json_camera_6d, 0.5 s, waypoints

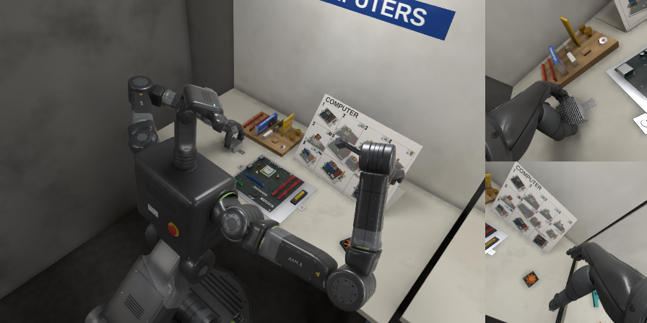R 361 74 1049, -1 72 69, 69 -50 53, 96, tips 15 -12 123, 21 106 124, 4 106 125, -13 107 122, -28 104 102. L -38 -81 1649, 0 72 69, -67 51 -54, 51, tips 15 -13 125, 25 -79 125, 7 -80 125, -10 -40 60, -21 -39 55. Base. Camera 1110, 1 -72 -69
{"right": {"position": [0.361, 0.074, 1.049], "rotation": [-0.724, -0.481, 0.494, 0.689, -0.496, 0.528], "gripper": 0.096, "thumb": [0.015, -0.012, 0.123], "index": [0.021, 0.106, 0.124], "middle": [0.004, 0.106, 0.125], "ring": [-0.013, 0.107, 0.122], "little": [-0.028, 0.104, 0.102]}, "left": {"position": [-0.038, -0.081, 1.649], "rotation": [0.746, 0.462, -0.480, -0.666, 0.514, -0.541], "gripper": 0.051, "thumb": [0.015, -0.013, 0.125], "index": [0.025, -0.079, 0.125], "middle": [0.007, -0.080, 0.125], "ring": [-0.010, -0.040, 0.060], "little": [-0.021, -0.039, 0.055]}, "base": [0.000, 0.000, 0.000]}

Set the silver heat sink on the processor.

{"right": {"position": [0.361, 0.074, 1.049], "rotation": [-0.724, -0.480, 0.495, 0.689, -0.496, 0.528], "gripper": 0.096, "thumb": [0.015, -0.012, 0.123], "index": [0.021, 0.106, 0.124], "middle": [0.004, 0.106, 0.125], "ring": [-0.013, 0.107, 0.122], "little": [-0.028, 0.104, 0.102]}, "left": {"position": [-0.038, -0.089, 1.642], "rotation": [0.746, 0.462, -0.480, -0.666, 0.514, -0.541], "gripper": 0.037, "thumb": [0.020, -0.065, 0.104], "index": [0.021, -0.050, 0.117], "middle": [0.006, -0.052, 0.116], "ring": [-0.010, -0.042, 0.056], "little": [-0.021, -0.040, 0.052]}, "base": [0.000, 0.000, 0.000]}
